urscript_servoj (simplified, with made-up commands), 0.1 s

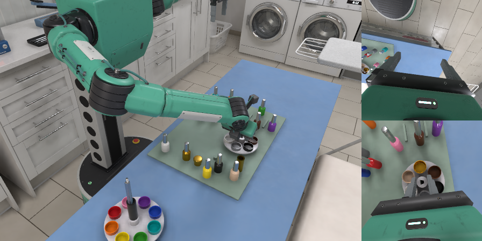R joints 89 27 -110 79 -60 46 -51, 677 -46 55, 2 53 -85, 100 -4 0, 29. L joints 107 92 -78 133 110 -111 45, 339 422 309, 1 0 -100, 0 100 0, 110. Torso joints 613. Base. Camera 881 -823 721, -41 68 -61, 85 52 1
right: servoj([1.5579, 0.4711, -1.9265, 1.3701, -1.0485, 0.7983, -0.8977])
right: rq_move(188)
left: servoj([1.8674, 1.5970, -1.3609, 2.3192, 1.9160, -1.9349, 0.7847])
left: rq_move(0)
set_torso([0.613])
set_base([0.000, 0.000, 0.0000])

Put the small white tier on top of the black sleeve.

right: servoj([1.6183, 0.5038, -1.9125, 1.4181, -1.0424, 0.8393, -0.8601])
right: rq_move(255)
left: servoj([1.8680, 1.5977, -1.3605, 2.3204, 1.9166, -1.9351, 0.7852])
set_base([0.000, 0.000, -0.0002])
